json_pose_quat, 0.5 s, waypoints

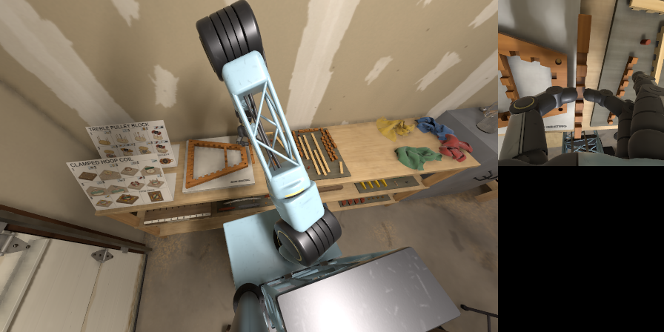R 664 -9 115, -2 -11 -99, -11 -99 12, 9, tips 0 -18 158, 30 98 175, 0 14 160, -30 98 175. Base. Head -16 57. Camera 8 185 929, 52 -15 -84, -27 -96 0
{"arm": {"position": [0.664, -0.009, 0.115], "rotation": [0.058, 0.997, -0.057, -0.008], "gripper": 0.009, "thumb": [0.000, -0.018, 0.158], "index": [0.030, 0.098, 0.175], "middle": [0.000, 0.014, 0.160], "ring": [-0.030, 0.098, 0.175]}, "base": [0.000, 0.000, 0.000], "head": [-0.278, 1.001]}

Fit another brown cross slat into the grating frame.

{"arm": {"position": [0.679, 0.195, 0.110], "rotation": [0.073, 0.995, -0.064, -0.011], "gripper": 0.000, "thumb": [0.000, -0.013, 0.155], "index": [0.030, 0.098, 0.176], "middle": [0.000, 0.006, 0.156], "ring": [-0.030, 0.098, 0.176]}}
